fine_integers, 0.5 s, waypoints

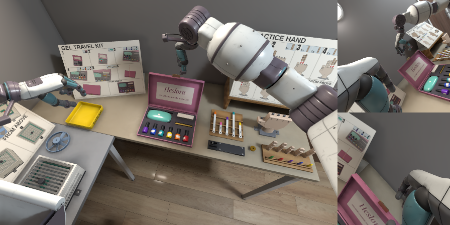R 729 95 242, -17 -5 -98, 94 29 -18, 34, tips 23 20 139, 23 96 141, 9 54 93. L 441 457 264, 35 -24 -91, -75 51 -42, 19, tips 21 -30 153, 23 -85 155, 8 -54 93. Base. Head 13 54. Camera 121 17 742, 57 13 -81, 22 -98 0
72855,9548,24238,-17937,-24354,2216,3411,2307,2040,13946,2322,9558,14062,892,5425,9312,44143,45696,26438,-13440,25505,-5667,1867,2099,-3046,15330,2275,-8504,15497,844,-5402,9283,0,0,0,2238,9494

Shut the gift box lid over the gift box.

71444,9184,18044,-18108,-24429,2029,3403,2297,1991,13991,2309,9562,14055,894,5427,9326,44109,45647,26455,-13435,25504,-5671,1853,2115,-3055,15332,2254,-8434,15489,889,-5472,9235,-13,-2,0,2238,9494
